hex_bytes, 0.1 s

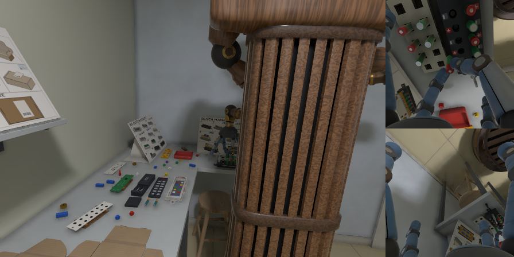R 751 266 1225, 0 100 0, -100 0 9, 195, tips 0 -110 179, 109 0 179, 0 109 179, -109 0 179. L 256 466 1350, -1 100 1, 38 1 -92, 9, tips 0 14 178, 117 0 177, 0 -14 178, -121 0 175. Base. Camera 553, 1 23 97, 100 -4 0

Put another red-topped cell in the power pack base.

80080080080080080000080080080080080080080080080080080080076889080C80C8008E7FFF800800800800800800800800800800800800800800800
